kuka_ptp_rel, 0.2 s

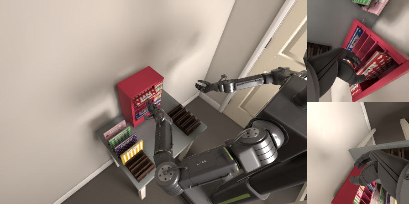R joints 26 57 -65 113 -12 -32 -112, 525 -179 232, 89 42 14, 16 0 -99, 29, tips 13 18 105, 20 61 106, 5 60 105, -8 33 55, -18 32 50. L joints 39 59 -64 107 15 -28 -123, 593 220 288, 93 -34 13, -10 9 99, 30, tips 12 -18 104, 20 -60 105, 6 -61 105, -8 -33 54, -17 -32 48. Torso joints 853. Base. Camera 147 619 1076, 43 -42 -80, -67 -75 4

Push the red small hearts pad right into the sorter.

R: PTP_REL {A1 0.06, A2 -0.05, A3 -0.03, A4 -0.07, A5 0.06, A6 0.02, A7 -0.04}
L: PTP_REL {A1 0.24, A2 -0.01, A3 0.18, A4 2.54, A5 -1.83, A6 -3.68, A7 -0.28}
L: GRIP(28.6)
L: SET_thumb({thumb_x 0.4, thumb_y -1.2, thumb_z -0.1})
